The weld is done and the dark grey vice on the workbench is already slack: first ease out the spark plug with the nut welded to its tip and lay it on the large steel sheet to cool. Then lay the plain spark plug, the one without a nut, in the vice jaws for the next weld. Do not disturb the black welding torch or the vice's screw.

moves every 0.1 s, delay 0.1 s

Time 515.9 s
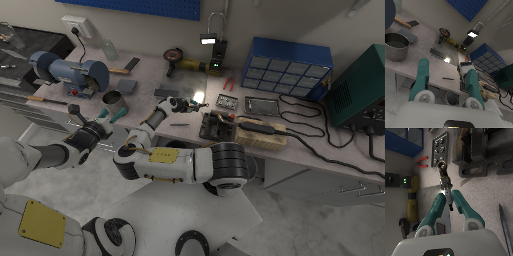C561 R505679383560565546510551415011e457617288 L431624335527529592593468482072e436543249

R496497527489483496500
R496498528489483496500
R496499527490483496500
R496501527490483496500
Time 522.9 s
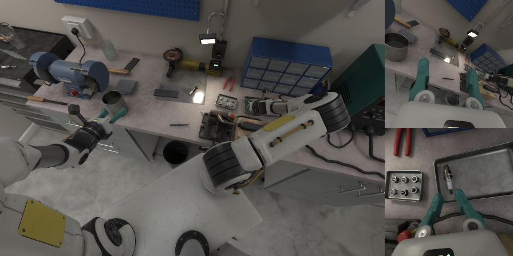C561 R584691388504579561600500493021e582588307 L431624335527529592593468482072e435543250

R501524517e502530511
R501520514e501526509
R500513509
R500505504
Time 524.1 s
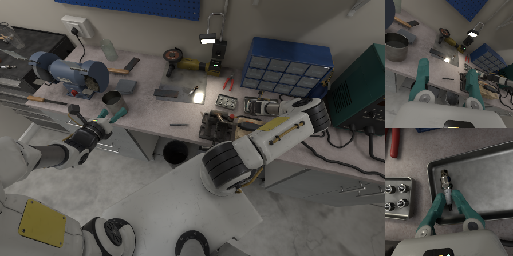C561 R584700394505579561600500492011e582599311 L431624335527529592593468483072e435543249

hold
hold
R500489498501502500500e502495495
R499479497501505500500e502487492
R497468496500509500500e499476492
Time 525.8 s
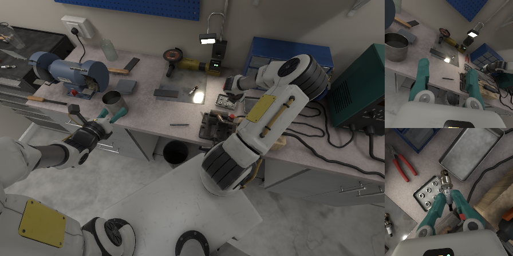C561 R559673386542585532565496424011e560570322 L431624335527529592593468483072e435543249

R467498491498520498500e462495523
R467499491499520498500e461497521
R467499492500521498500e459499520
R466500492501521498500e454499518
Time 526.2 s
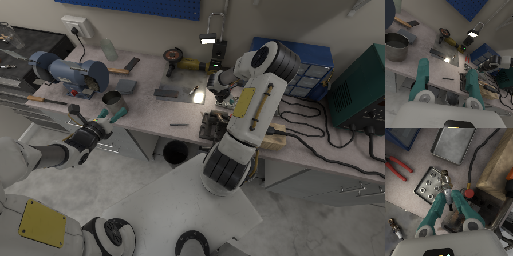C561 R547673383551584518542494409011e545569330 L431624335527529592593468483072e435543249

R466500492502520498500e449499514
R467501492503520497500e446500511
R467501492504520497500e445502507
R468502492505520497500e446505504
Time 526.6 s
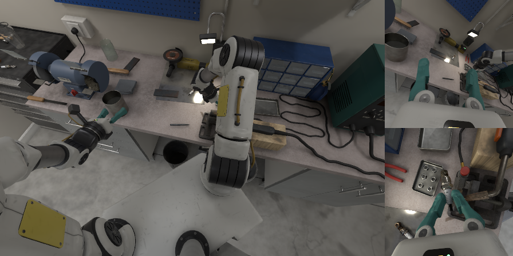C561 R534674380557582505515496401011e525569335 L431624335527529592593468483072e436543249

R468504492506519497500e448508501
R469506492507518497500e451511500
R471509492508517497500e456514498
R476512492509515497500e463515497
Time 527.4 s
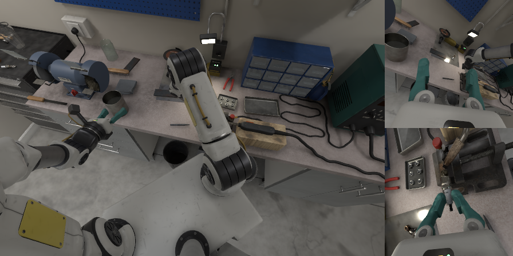C561 R516682376563578498478516404011e496577333 L432624335527529592593468483072e436542249

R499501498501501500500
hold
R500499499
hold
R502503498
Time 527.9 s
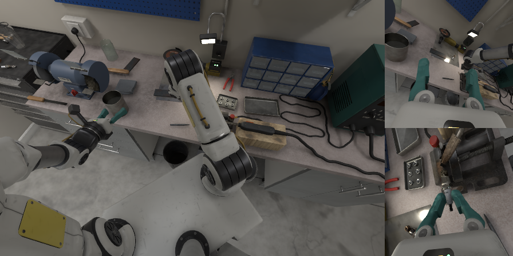C561 R516683375563578499477517404011e496577333 L431624335527529592593468483072e436543249

R506509497500499499500e492508500
R511514497e490511500
R513516497501498499500
R512513496
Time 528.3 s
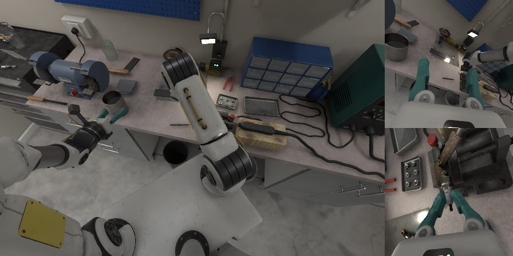C561 R519688375564577499478517404011e493581333 L432624335527529592593468483072e436542249

R510509496
R507504497500500500516
hold
hold
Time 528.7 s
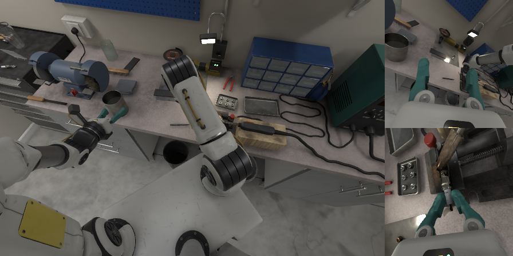C561 R522690374564577500479517404013e493582334 L431624335527529592593468482072e436542249

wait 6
R501499499
hold
hold
hold
R495493499
R489485499500500500504
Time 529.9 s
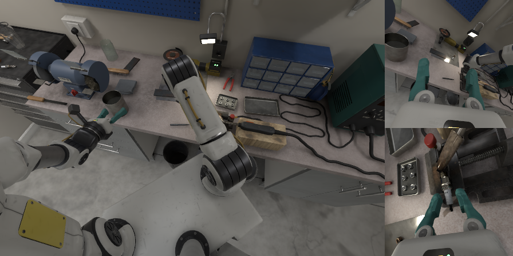C561 R522690374564577500479517404027e493582334 L431624335527529592593468482072e436543249

R482476498
R479468496500500500522e494480485
R479459494e490474478
R482453491500500500516e491471473
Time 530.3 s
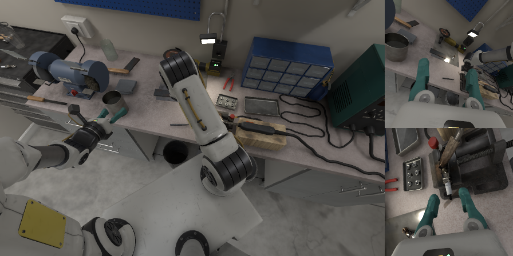C561 R515680373564577500479518404049e491573328 L432624335527529592593468482072e436542249

R486453490e494471473
R489458489500501499510e487479470
R492467491e477490469
R494476494e472501470
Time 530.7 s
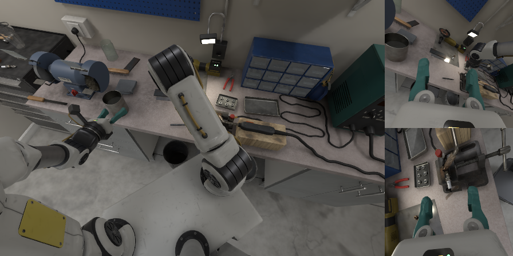C561 R510663370564577501479518404072e486565316 L431624335527529592593468482072e436543249

R496486497e479504480
R498494499500500500500e490504492
Re497502499
hold
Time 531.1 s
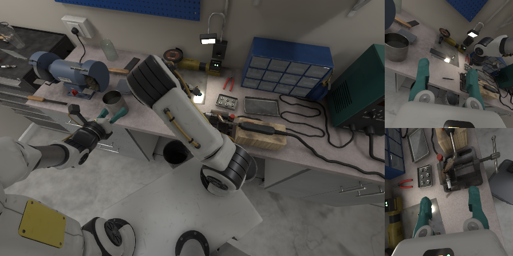C561 R508658369564577501479518404072e481565311 L432624335527529592593468482072e436543249

hold
hold
hold
hold
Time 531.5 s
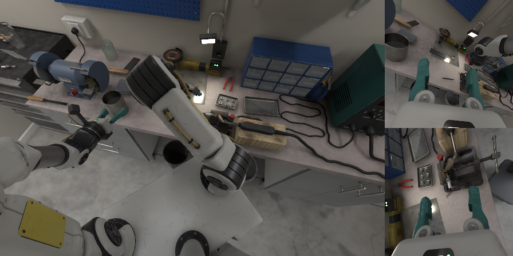C561 R508658369564577501479518404072e481565311 L431624335527529592593468483072e436543249

R501499499
hold
hold
hold
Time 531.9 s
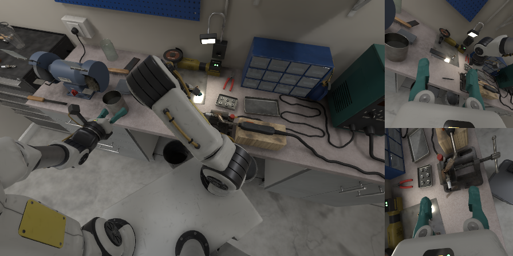C561 R508658369564577501479518404072e481565311 L431624335527529592593468482072e436543249

hold
hold
hold
hold
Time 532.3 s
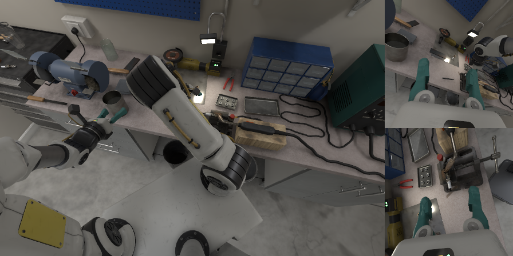C561 R508658369564577501479518404072e481565311 L431624335527529592593468482072e436543249

done
